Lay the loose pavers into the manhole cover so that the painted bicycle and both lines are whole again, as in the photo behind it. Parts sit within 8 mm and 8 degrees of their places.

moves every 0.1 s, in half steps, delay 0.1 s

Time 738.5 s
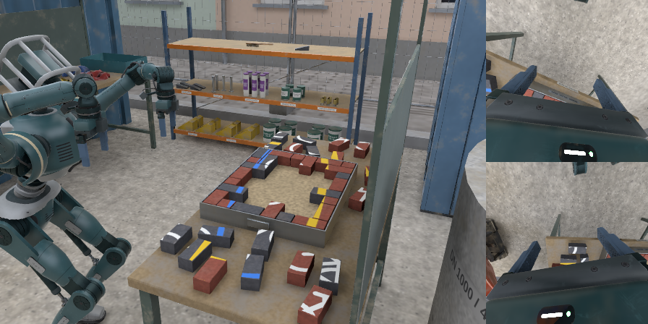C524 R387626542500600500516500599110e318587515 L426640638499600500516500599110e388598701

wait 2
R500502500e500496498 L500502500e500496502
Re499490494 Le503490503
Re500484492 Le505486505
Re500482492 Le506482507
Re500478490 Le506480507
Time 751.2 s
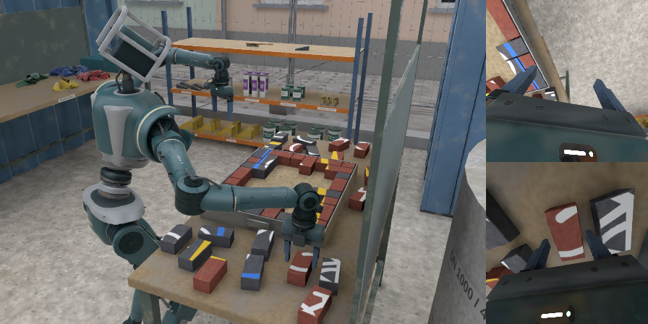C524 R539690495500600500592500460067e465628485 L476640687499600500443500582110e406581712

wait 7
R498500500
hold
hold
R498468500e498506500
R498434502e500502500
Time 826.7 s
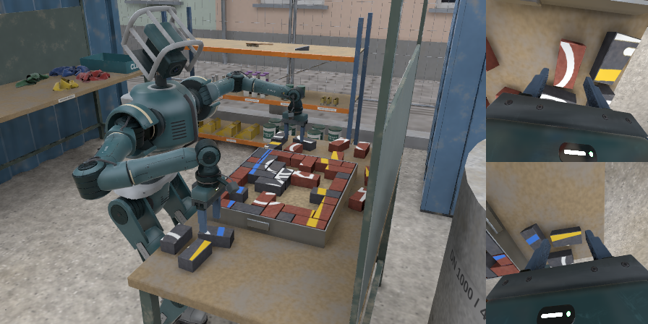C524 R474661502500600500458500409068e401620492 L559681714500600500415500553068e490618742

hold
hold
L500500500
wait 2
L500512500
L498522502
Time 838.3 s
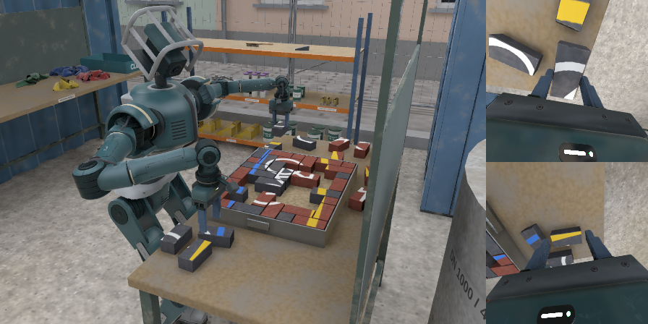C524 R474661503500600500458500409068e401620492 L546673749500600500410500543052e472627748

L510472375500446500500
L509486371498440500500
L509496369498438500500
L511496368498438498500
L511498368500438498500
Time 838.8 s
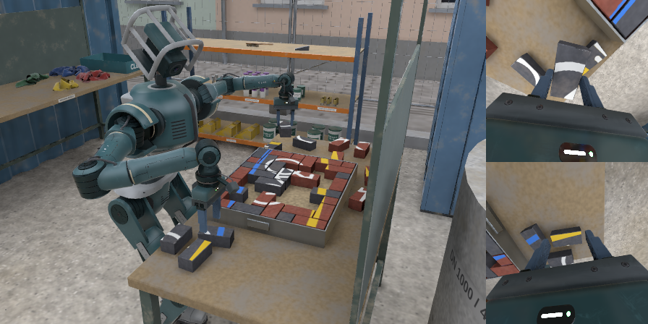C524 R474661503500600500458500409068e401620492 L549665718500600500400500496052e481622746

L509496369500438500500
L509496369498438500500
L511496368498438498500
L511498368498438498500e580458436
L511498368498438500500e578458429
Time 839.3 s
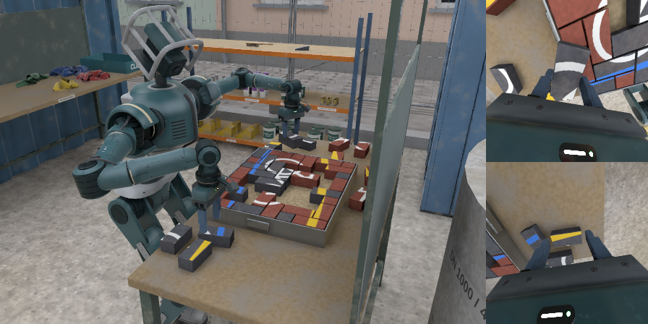C524 R474661503500600500458500409068e401620492 L552665684500600500418500443052e499613737

L511500370498440500500e576462419
L508506373500444500500e570466412
L506518394500460498500e556480421
L506526421500478498500e541490435
L505522458
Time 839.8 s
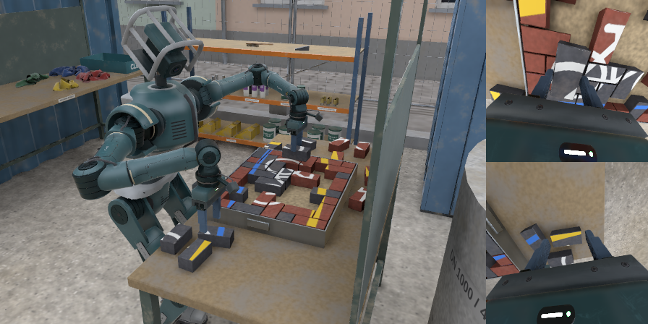C524 R474661502500600500458500409068e401620492 L554668651500600501454501411052e518604716

L503512485
L502502500498498500500
hold
L500496500500500500500
hold
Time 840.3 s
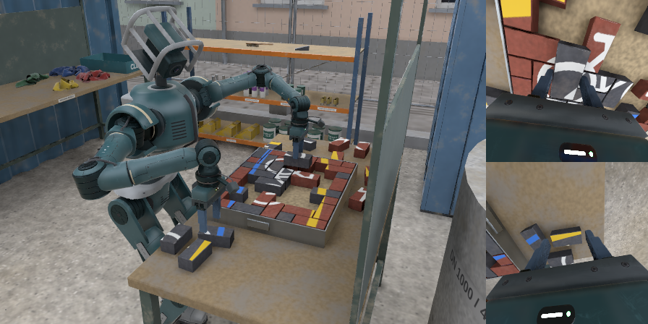C524 R474661503500600500458500409068e401620492 L555672646500600500459500409052e521604711

hold
hold
L496506501
L495514503500502500500
L495518503
L498516500
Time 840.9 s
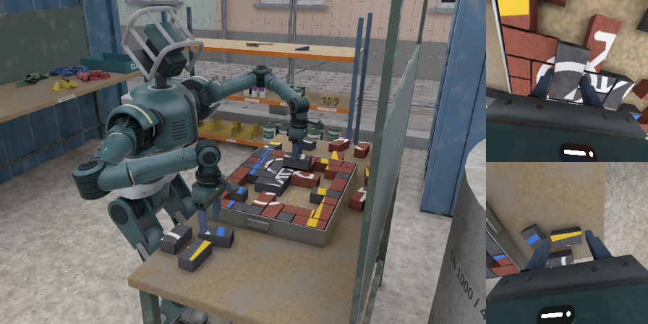C524 R474661502500600500458500409068e401620492 L554673646500600500458500409052e521605712

L498520500
L500522500
L500524500
L500524500
L500522500
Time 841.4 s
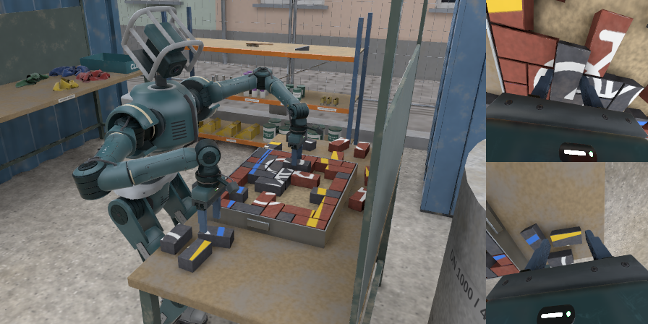C524 R474661503500600500458500409068e401620492 L554680646500600500458500409052e521607711

L500516500
L500508500
L500502500
hold
hold
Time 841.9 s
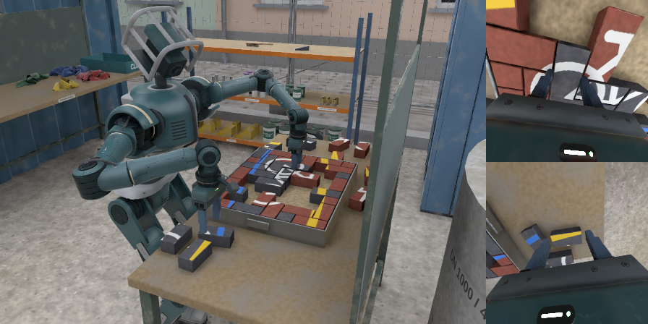C524 R474661502500600500458500409068e401620492 L554684646500600500458500409052e522609711

hold
L498500498500500500516
hold
hold
hold
hold
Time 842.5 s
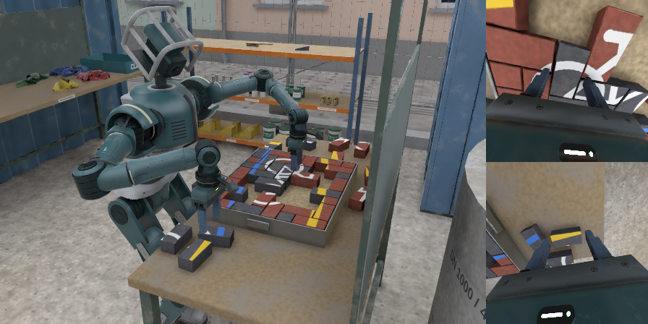C524 R474661502500600500458500409068e401620492 L554684646500600500458500409068e522609711

hold
hold
L500500502
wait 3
L496470511500506500500
L492444528500514500500
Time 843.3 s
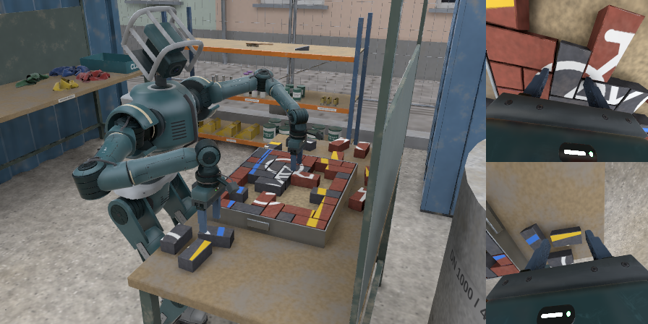C524 R474661502500600500458500409068e401620492 L554685646500600500458500409068e522609711

L484444563500540498500
L473462598500566500500
L468482618500580500500
L469494622502584500500
L469498622502588500500
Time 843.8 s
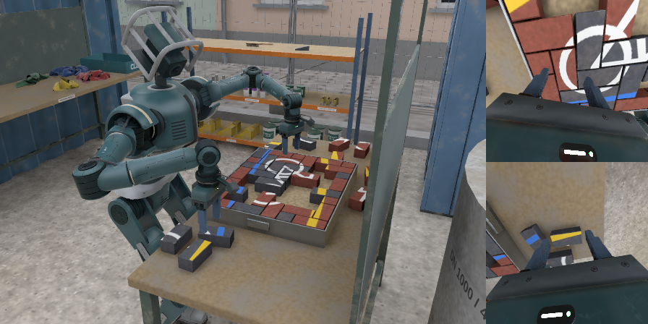C524 R474661503500600500458500409068e401620492 L548674666500600500424500435068e508610729

L467500623502588502500
L467502623502586502500
L468502620502586500500e399550544
L468508620502588500500
L469516616502584502500
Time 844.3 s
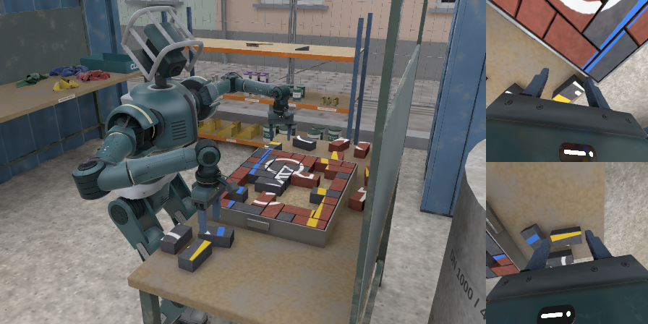C524 R474661502500600500458500409068e401620492 L540673698501600500400501509068e482622746

L473530598502562502500
L483538570500536500500
L492530537502516500500
L496516511
L500506500e500504500
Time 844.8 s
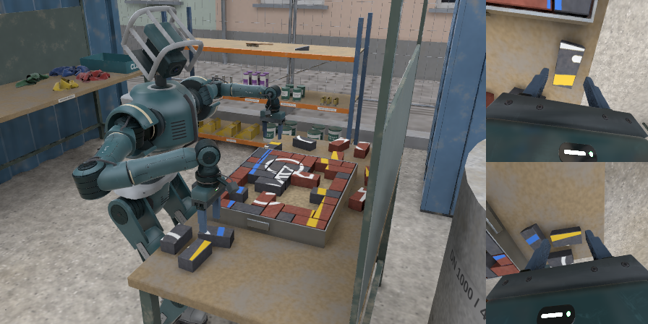C524 R474661503500600500458500409068e401620492 L534680719500600500415501553068e465628750

Le500504500
L502502500
hold
hold
hold
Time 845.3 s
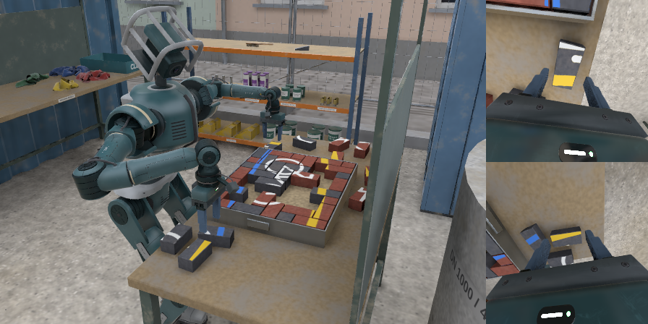C524 R474661502500600500458500409068e401620492 L534682719500600500415500553068e465629749

L502510500500502500500
L502522502
L502532502
L502534500
L502528500e502502500
L500522500e503508497
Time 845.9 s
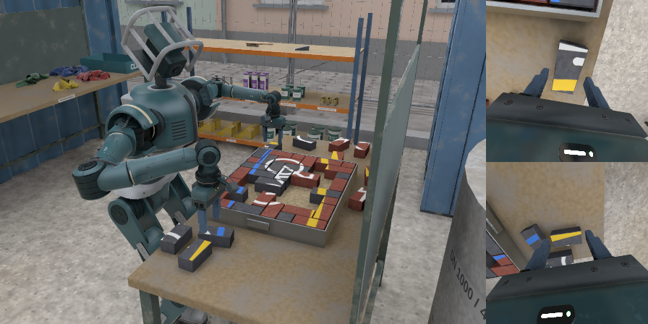C524 R474661502500600500458500409068e401620492 L534687720500600500416500554068e466628750

L500514500
L500508500
hold
hold
L500500500500500500473
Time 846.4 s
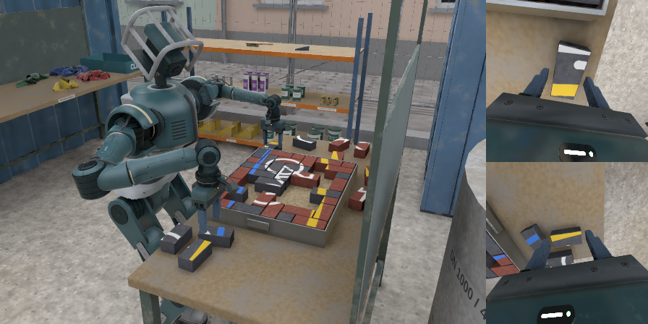C524 R474661502500600500458500409068e401620492 L534691720500600500416500554068e466629749

hold
hold
hold
hold
hold
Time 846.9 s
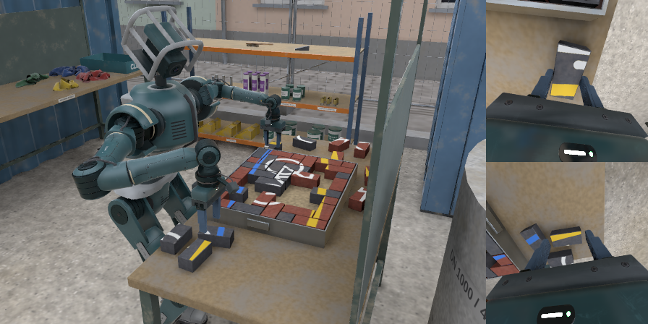C524 R474661502500600500458500409068e401620492 L534691720500600500416500554052e466629749

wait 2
L500466500
L502432498
L505402485500502500500
L509390467500506500500e532496495
L520408436500518500500
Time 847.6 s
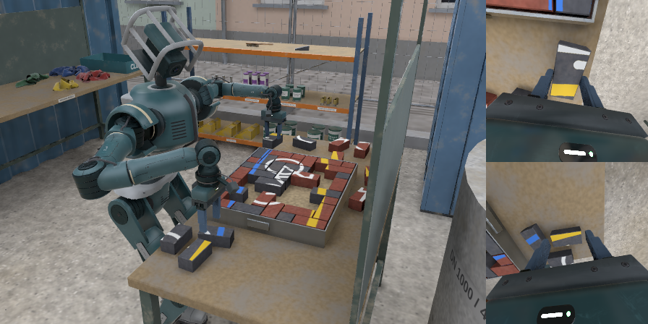C524 R474661503500600500458500409068e401620492 L535676718500600500416500555052e467628749

L529440405500530500500
L533470386500542500500
L534486381500548500500
L534494381500548500500
L536496379500548498500
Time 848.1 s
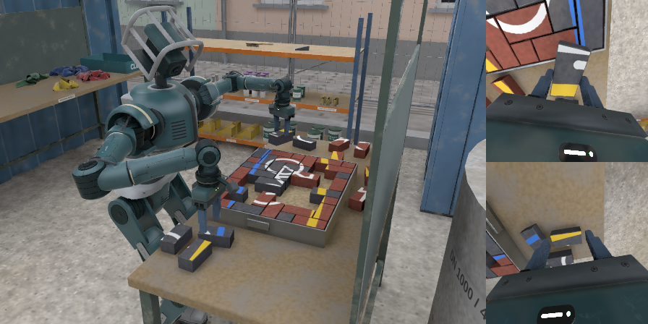C524 R474661503500600500458500409068e401620492 L543665692499600501439499579052e487619744

L536496379498550498500
L534496379498550500500e587452424
L534496381500548500500
L536496381500548498500
L536496379500550498500
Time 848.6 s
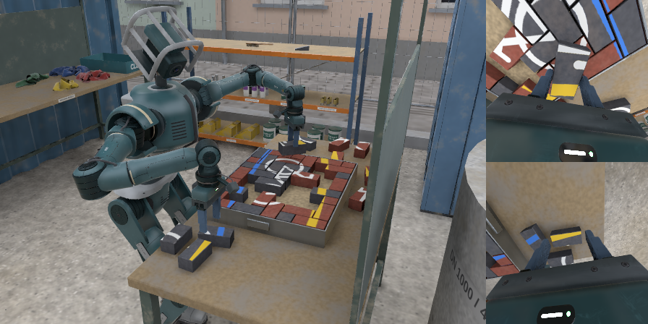C524 R474661502500600500458500409068e401621492 L552665660499600501479499598052e511607726

L538496380500550498500
L536496381500550498500
L536498381500548498500
L536500381500546498500
L535506385498542500500e527504385
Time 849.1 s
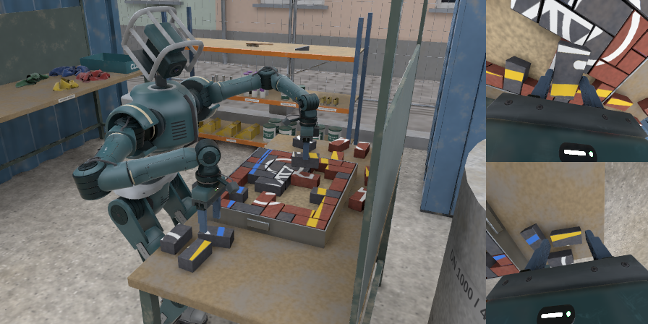C524 R474661502500600500458500409068e401621492 L561666628500600501524499597052e527603698

L529516405498530500500e518510399
L523524431500516498500e509514424
L514520464
L508510490
L504502501
